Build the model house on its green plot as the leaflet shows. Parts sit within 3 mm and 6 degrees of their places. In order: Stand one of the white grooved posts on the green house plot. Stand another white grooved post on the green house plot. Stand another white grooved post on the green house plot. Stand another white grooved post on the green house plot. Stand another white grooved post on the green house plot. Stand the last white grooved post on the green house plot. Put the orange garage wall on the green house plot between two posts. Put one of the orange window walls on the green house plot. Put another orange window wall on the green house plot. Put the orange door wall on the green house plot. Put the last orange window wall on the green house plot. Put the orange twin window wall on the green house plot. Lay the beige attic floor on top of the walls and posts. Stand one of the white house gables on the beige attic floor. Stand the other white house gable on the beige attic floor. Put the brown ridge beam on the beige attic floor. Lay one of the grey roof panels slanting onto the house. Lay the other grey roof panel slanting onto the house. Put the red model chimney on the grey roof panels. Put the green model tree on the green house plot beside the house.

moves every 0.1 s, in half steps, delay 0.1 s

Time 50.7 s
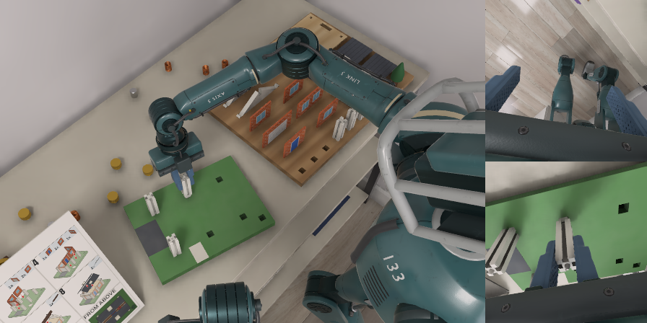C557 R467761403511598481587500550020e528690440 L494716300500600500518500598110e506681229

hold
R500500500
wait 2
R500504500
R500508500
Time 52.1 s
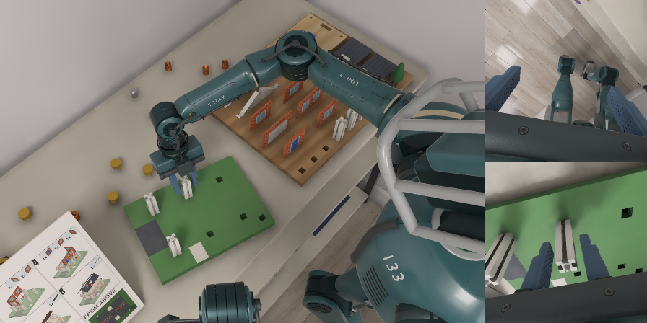C557 R467764403511598481587500550035e528691440 L494717300500600500518500598110e506681229

R504436502
R517418509
R546424522500496500500
R575448534500492500500
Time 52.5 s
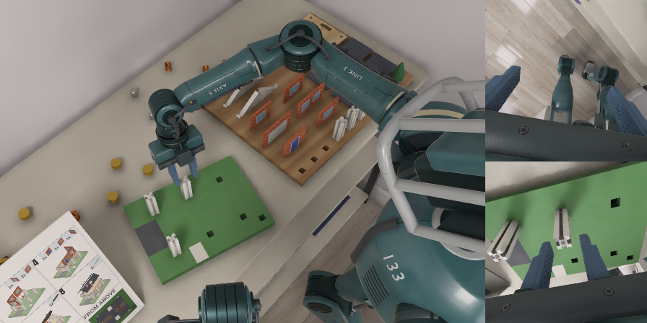C557 R469751404511598481586500550035e533683444 L494717300500600500518500598110e506681229

R594474542500492500500
R600492544500492498500
R602502544500492498500
R602502546500492498500
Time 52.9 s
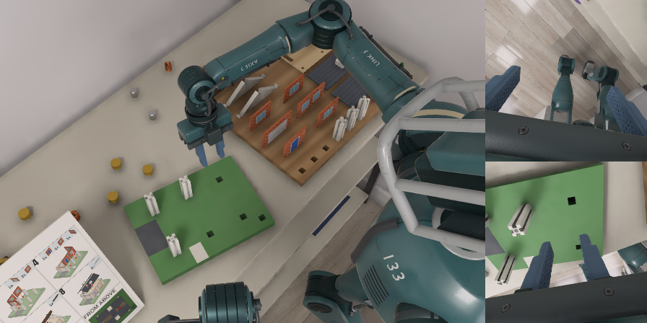C557 R486745411511598482584500554035e546681455 L494717301500600500518500598110e506681229

R602502546500492498500
R602502546500492498500
R602502546500492498500
R602502546500490500500
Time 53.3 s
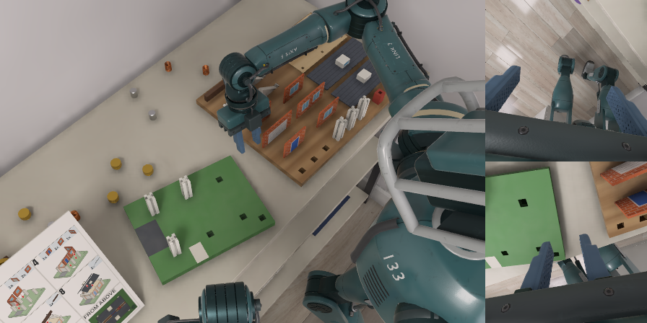C557 R507746421513598483581500559035e567684464 L494717300500600500518500598110e506681229

R602502546500490500500
R602502546500492498500
R602502546500492498500
R602502544500492498500e615548481
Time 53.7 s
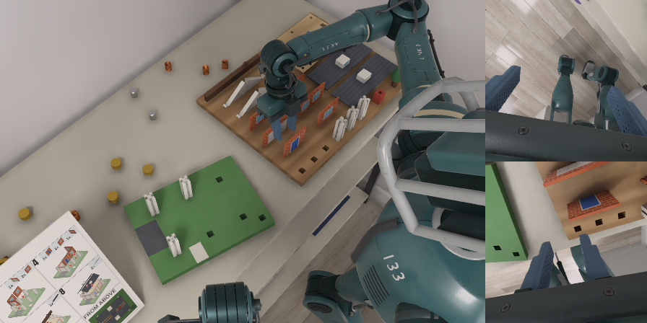C557 R529746430513598483577501564035e591691467 L494717300500600500518500598110e506681229

R602502546500492498500
R600502544500492498500
R598510544500492498500e605526455
R592516541500492498500e596504452
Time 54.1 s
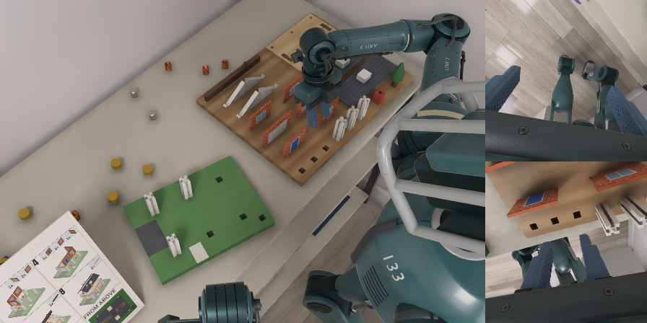C557 R552747441514598484572501569035e620703459 L494716301500600500518500598110e506681229

R565522531502494498500e567484464
R536524517e538480479
R513518507e515488493
Re504492500
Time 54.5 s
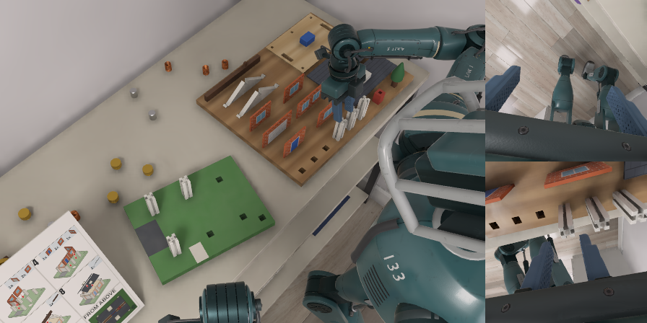C557 R564751446515598485570500571035e630700454 L494716300500600500518500598110e506681229

R500502500500500500500
hold
R500502500
R498516500
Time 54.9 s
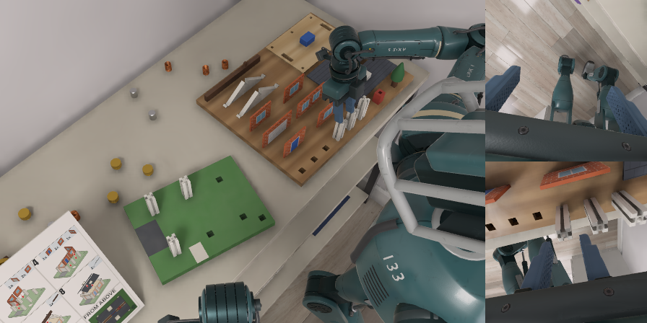C557 R564752446515598485570500571035e630699454 L494717300500600500518500598110e506681229

R498534500
R500552500
R500558500
R500544500e494504502
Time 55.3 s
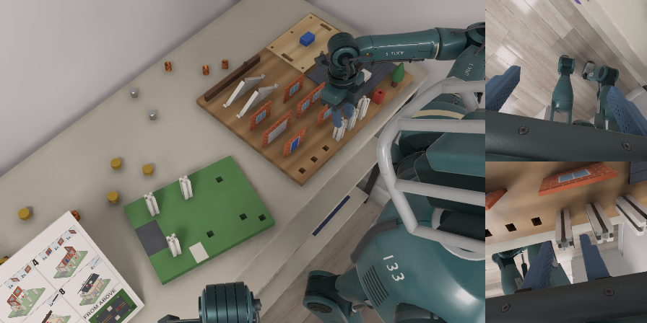C557 R564758446515598485570500571035e630698454 L494717300500600500518500598110e506681229

R500522500502498500500
R500508500
R500502498500500500500
R500500500
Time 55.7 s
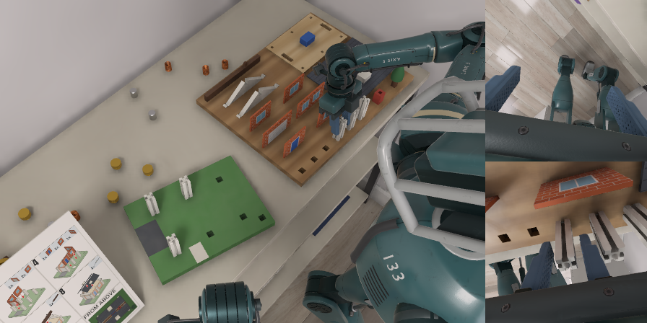C557 R564764446515598486570500572035e629699455 L494717301500600500518500598110e506681229

R500500500500500500466
hold
hold
hold
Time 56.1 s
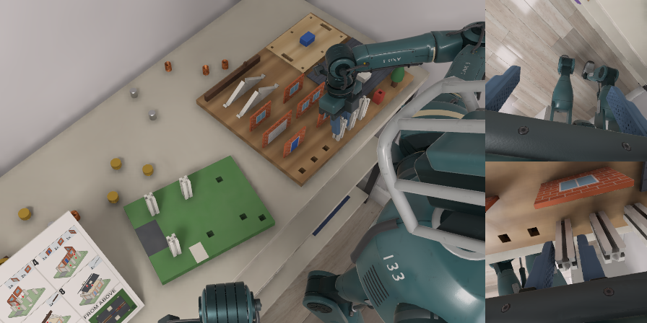C557 R564764446515598485570500572024e629699455 L494717300500600500518500598110e506681229

hold
hold
R500496500
R500482500
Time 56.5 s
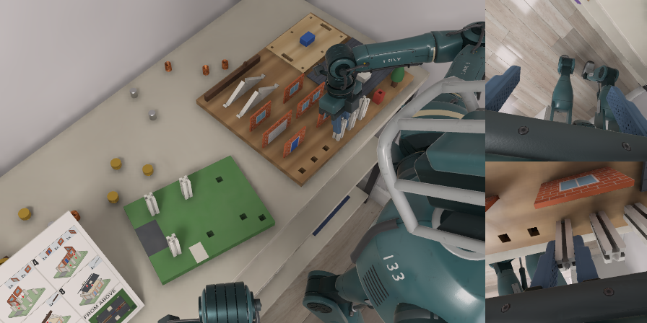C557 R564764446515598485570500572020e629699455 L494717300500600500518500598110e506681229

R496466498
R479454484500502500500
R457454465500506500500
R433468445500508500500
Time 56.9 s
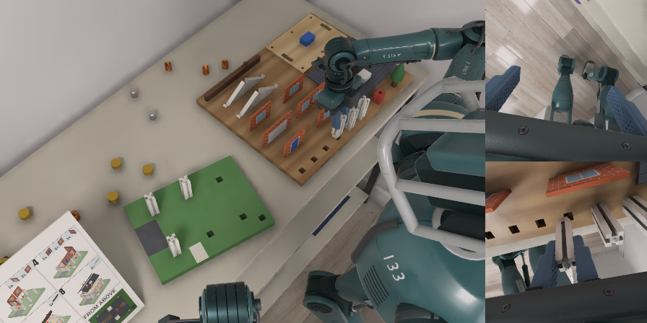C557 R561757444515598486570500571020e628698455 L494716300500600500518500598110e506681229

R416484431498508500500
R409494423498508500500
R409500423498508500500
R409500423500508502500
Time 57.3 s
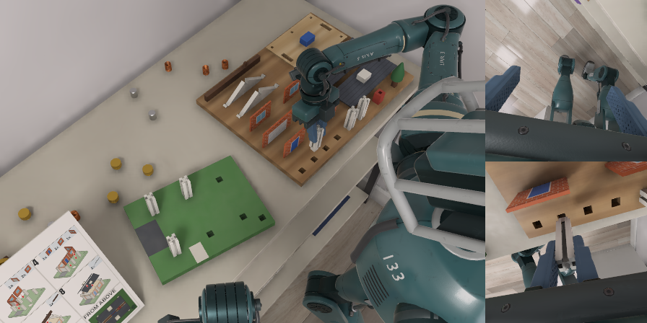C557 R544753430515598484574499567020e609696464 L494717301500600500518500598110e506681229

R409500423500508502500
R407500423500510500500e365480499
R407500423498510500500e366478487
R409498423498508502500
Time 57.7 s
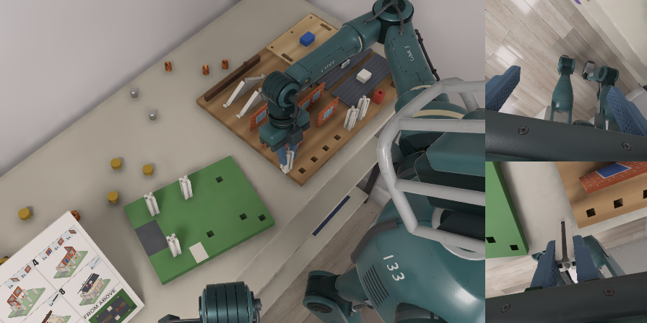C557 R525754414514598484578499562020e581692467 L494717301500600500518500598110e506681229

R410500425498508502500
R410500425500508502500
R410500425500510502500
R411500423500510502500
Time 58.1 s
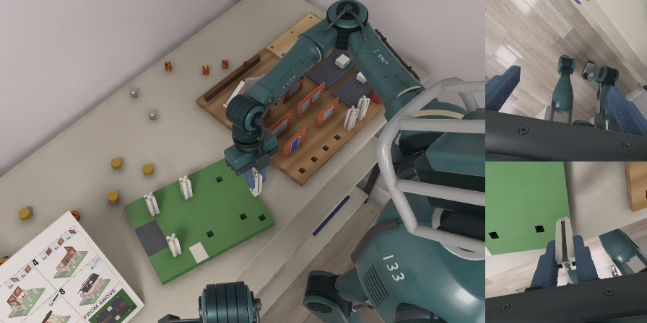C557 R507754398513598483582499557020e555689460 L494717301500600500518500598110e506681229

R412500425498508500500e407496437
R412506427498508500500e412496429
R418514432500508502500
R442522453500506502500
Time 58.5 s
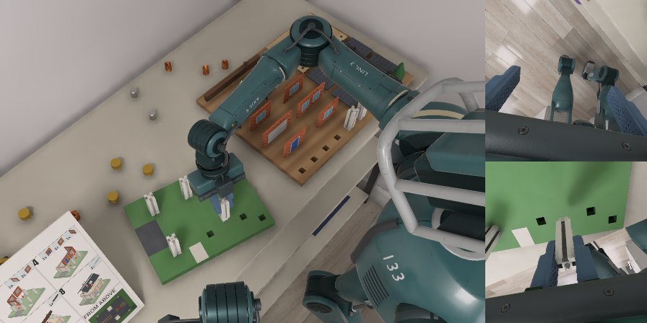C557 R488755382512597482585499552020e535688447 L494717300500600500518500598110e506681229

R468522475
R487518491
hold
hold
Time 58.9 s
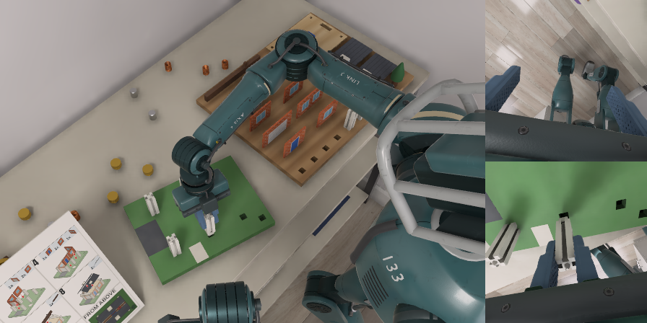C557 R482758376511598481586500550020e527690439 L494716301500600500518500598110e506682229

hold
R500506504500502500500
R500510504
R502510504
R500508502
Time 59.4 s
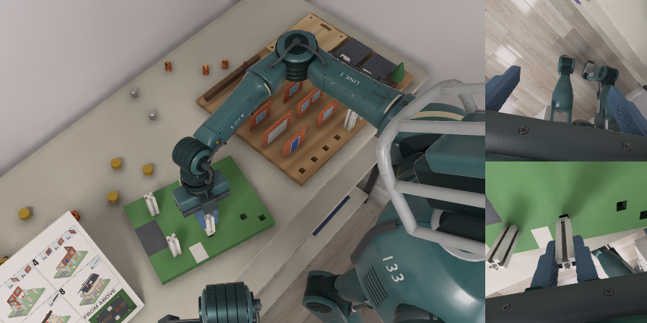C557 R482759377511598481587500550020e527691439 L494717300500600500518500598110e506682229

R500508500
R500508500
R500510500
R500512500
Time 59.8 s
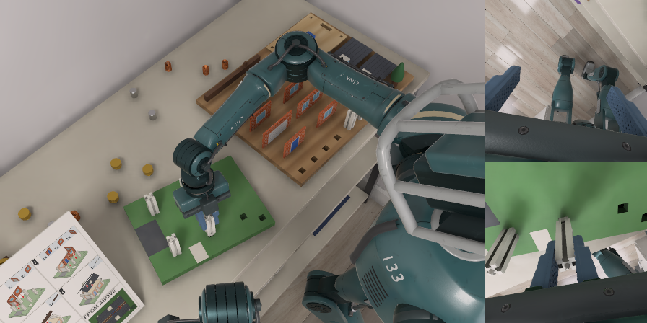C557 R482761377511598481587500550020e527692439 L494717300500600500518500598110e506682229

hold
R500502500
hold
hold
R500504500
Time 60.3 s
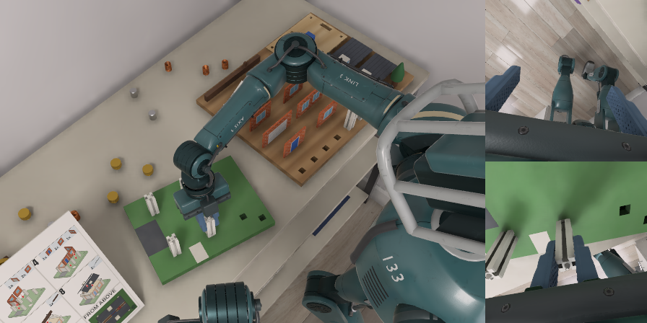C557 R482763377511598481587500549020e527692439 L494717300500600500518500598110e506682229

R500508500
R500510500
R500508500500500500515
hold
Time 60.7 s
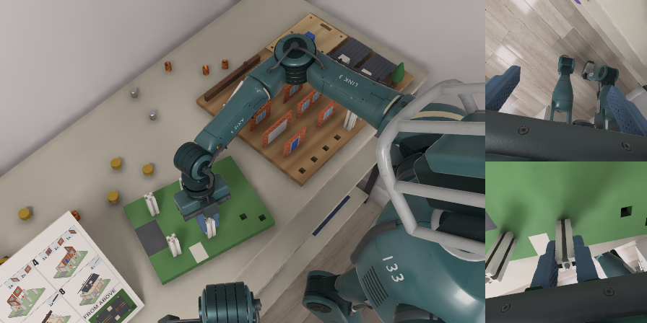C557 R482764377511598481587500550020e527693439 L494717300500600500518500598110e506682229

hold
R500500500
R500498500
R500484500
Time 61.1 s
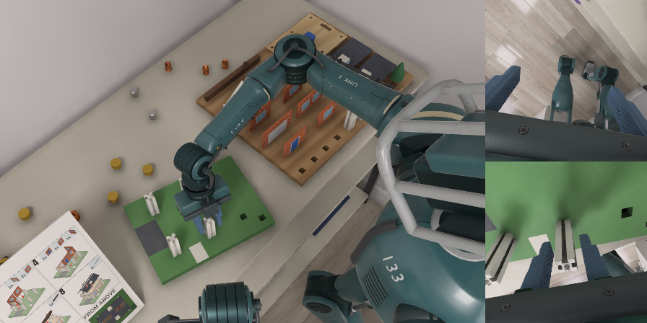C557 R482764377511598481587500549035e527693439 L494717300500600500518500598110e506682229

R500464502
R504436506
R511416513502498500500
R535426537504496502500
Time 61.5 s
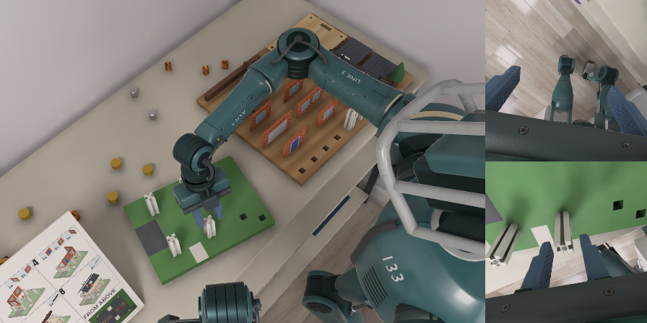C557 R483755378511598481587500550035e528690440 L494717300500600500518500598110e506682229

R559450561504494502500
R574476576504492502500
R577492580504492502500
R579500582504492502500
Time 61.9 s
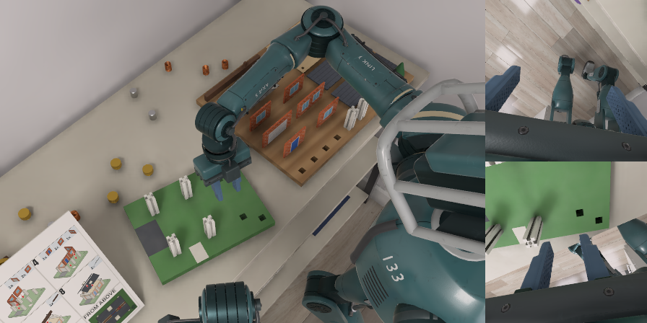C557 R495745391510598485584500554035e539685450 L494717301500600500518500598110e506682229

R579502582504492502500e599502554
R579502580504494502500
R579502580506494503500
R579504580506492502500
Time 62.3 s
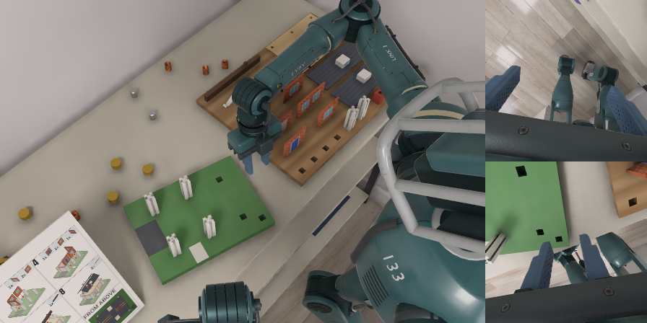C557 R511746408508599488582501558035e560686462 L494717300500600500518500598110e506681229

R581502580504492502500
R581502580504492502500
R583502578506492503500
R582502576506494503500
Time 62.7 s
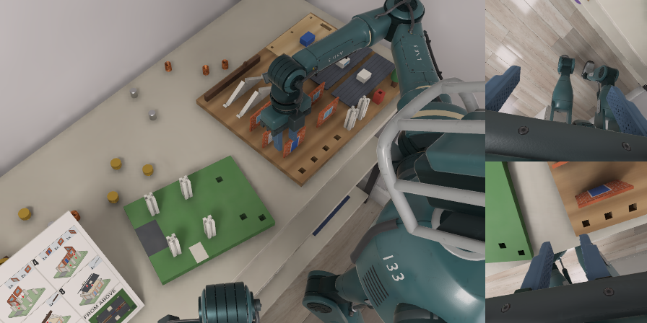C557 R528746424506599491578501562035e586691467 L494717300500600500518500598110e506681229

R584500573504494502500
R588500571504492502500
R590502569504492502500e623538454
R594502565504494504500e616538440
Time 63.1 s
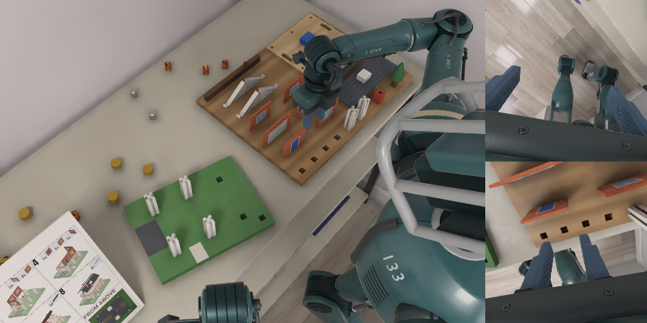C557 R546746439503600495575501566035e612697463 L494717301500600500518500598110e506681229

R595504558504494504500e609522431
R595510554506492502500e604506425
R588518549506492502500
R561524535
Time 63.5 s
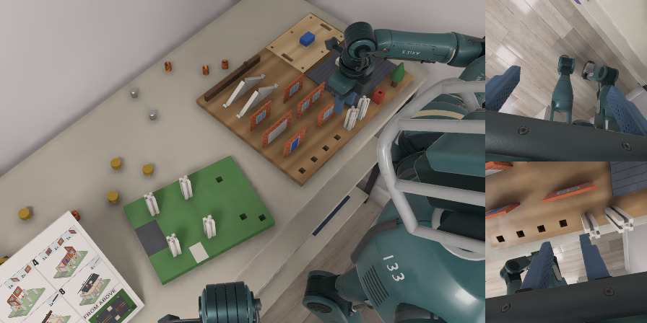C557 R567748452501600499571501570035e641703445 L494716300500600500518500598110e506681229

R534526519502498502500
R513518507
R504506502
hold
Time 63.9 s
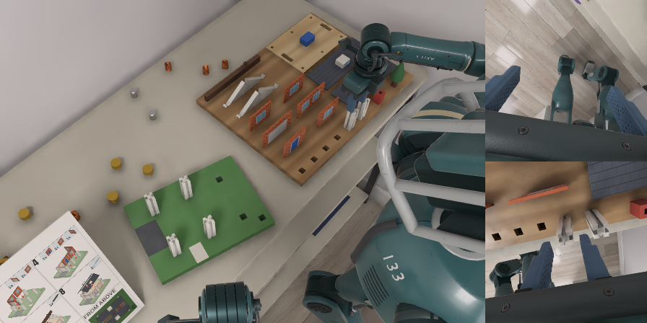C557 R572752455500600500570501571035e645703440 L494717300500600500518500598110e506681229

hold
R498516500500498498500
R498534500
R498552500e496504502
R500556500e502508498
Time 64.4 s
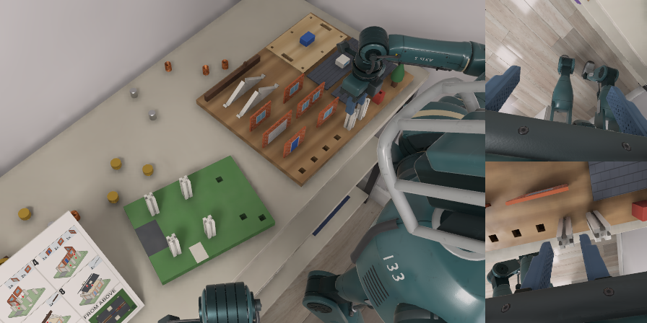C557 R572755455501600499570500572035e645702441 L494717300500600500518500598110e506681229

R500542500
R500522500
R500508500
hold
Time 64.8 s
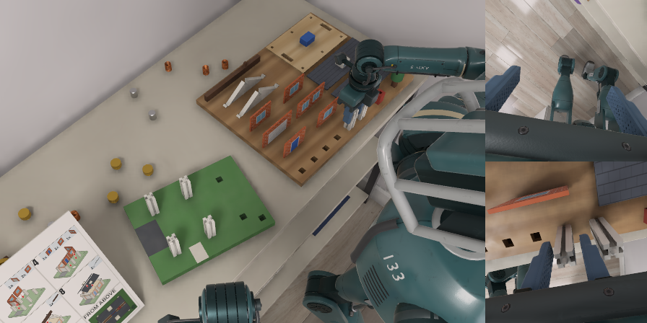C557 R571764455500600499570500572035e644703441 L494717301500600500518500598110e506681229

hold
R500500500500500500466
hold
hold
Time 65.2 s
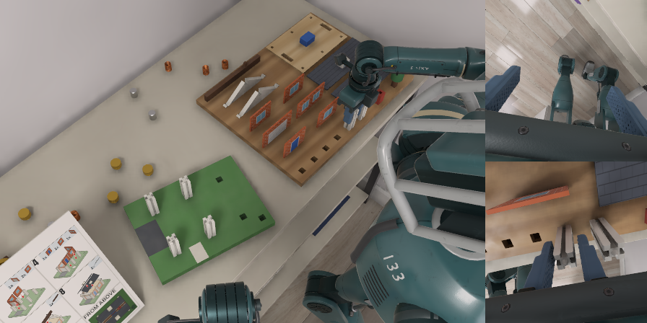C557 R571764455500600499570500572025e644703441 L494717300500600500518500598110e506681229

hold
hold
hold
R500492500
R500476500
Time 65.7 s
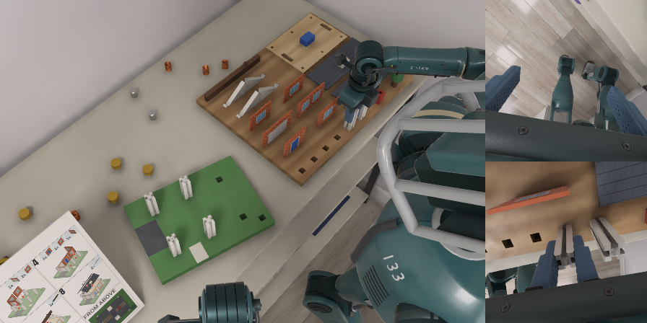C557 R571764455500600499570500572020e644703441 L494717300500600500518500598110e506681229

R498456498
R496434498e496498504
R481420492500502500500e485504517
R460414483500506500500e465486539
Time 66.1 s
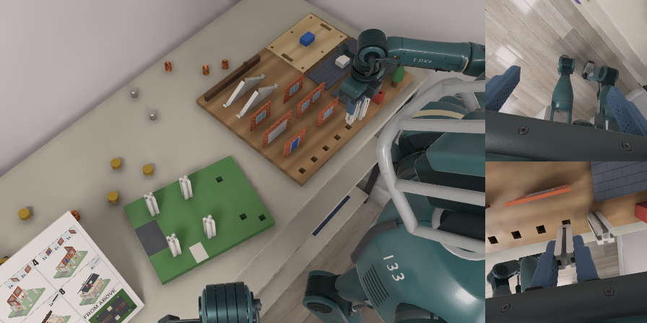C557 R570751454500600500570500571020e643703442 L494717300500600500518500598110e506681229

R437424471500506500500e443466559
R419446461498506500500
R406466456498508500500
R402478456500510500500
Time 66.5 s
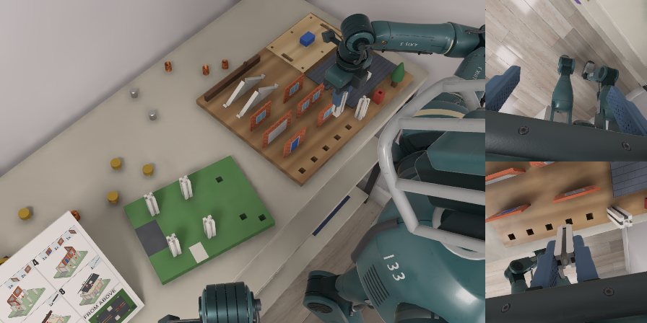C557 R557740448500600500573500568020e633698452 L494717300500600500518500598110e506681229

R402486454500508500500
R402494452498508500500
R402500452498508500500
R402506454500510502500
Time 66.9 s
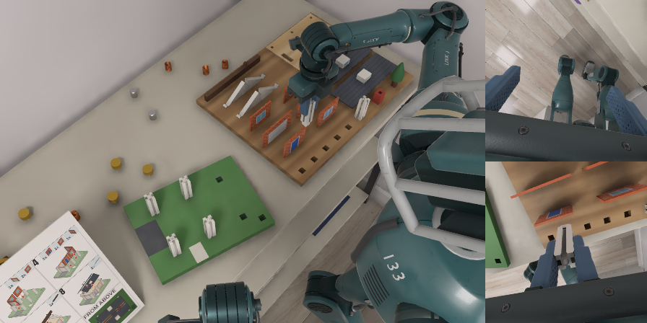C557 R537737439501600499577499564020e609693464 L494717300500600500518500598110e506681229

R402514454500510502500
R404522454500508500500
R406528456500508500500
R408534457500508502500
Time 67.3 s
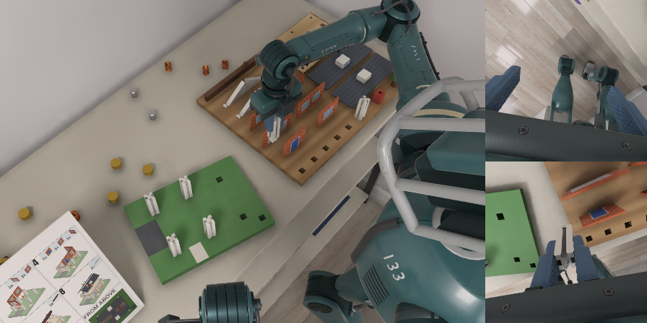C557 R514741428502600499582499558020e577692467 L494717300500600500518500598110e506681229

R408538457500508502500e400502480 Le500500502
R408540457500508502500
R412542459500508502500
R421550462500508502500
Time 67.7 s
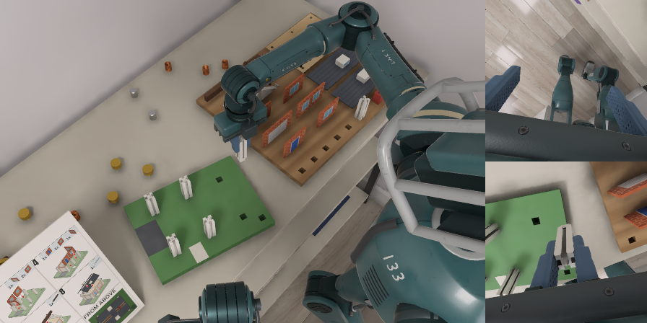C557 R497749420501600499585499553020e561692463 L494717301500600500518500598110e506681229

R438548473500506502500
R463542485
R484528495500502500500
hold
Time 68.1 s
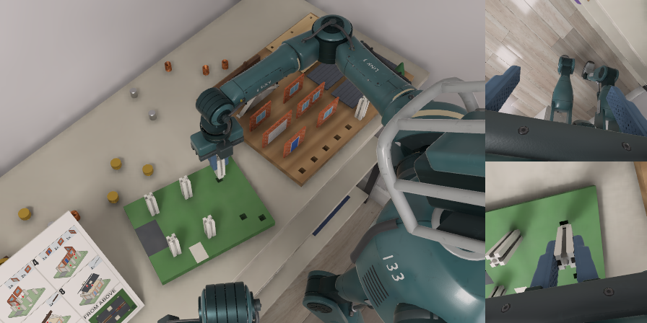C557 R486758414501600499586500550020e548696457 L494717300500600500518500598110e506681229

hold
R500500500
hold
R500502500
R500506500
R500508500
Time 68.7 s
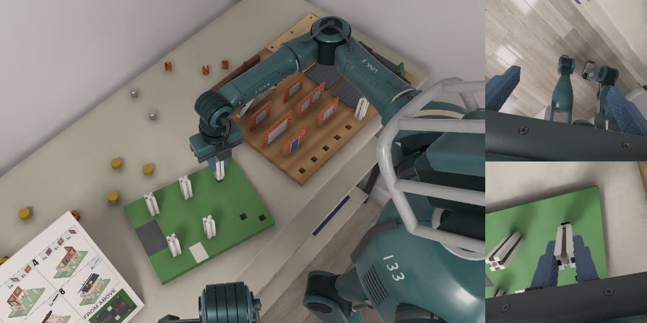C557 R486759414501600499587500550020e547697456 L494717300500600500518500598110e506681229

R500508500
R500506500
R500508500
R500510500
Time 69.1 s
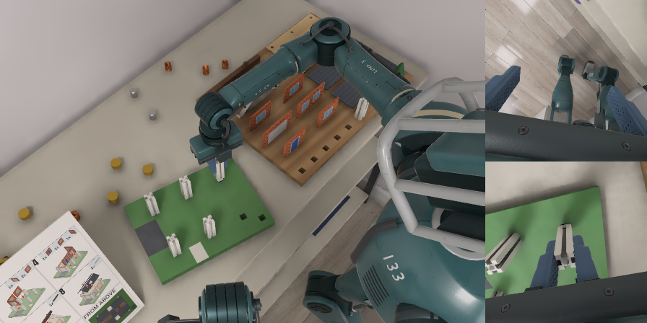C557 R486760414501600499587499550020e547697456 L494717300500600500518500598110e506681229

R500510500
R500508500
hold
R500502500
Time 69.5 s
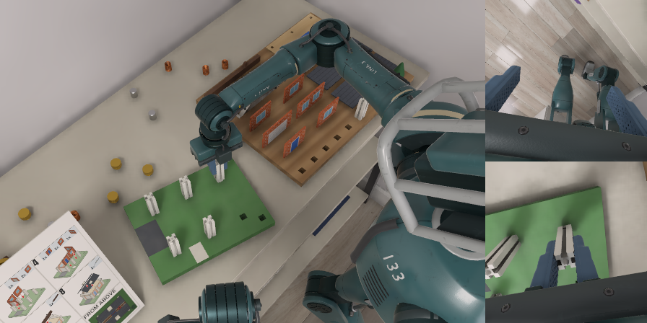C557 R486762414501600499587500550020e547698456 L494717300500600500518500598110e506681229

hold
hold
R500504500
R500508500
R500510500
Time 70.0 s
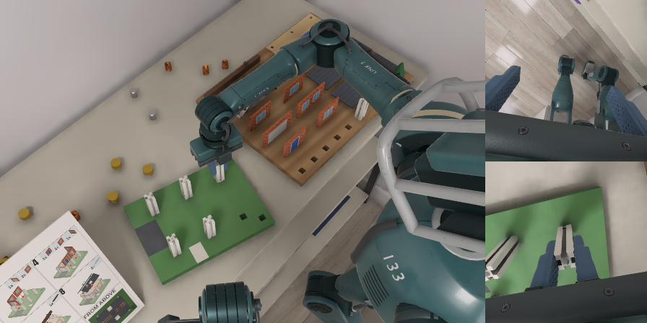C557 R486763414501600499587500550020e547698456 L494717300500600500518500598110e506681229

R500508500500500500515
hold
hold
hold
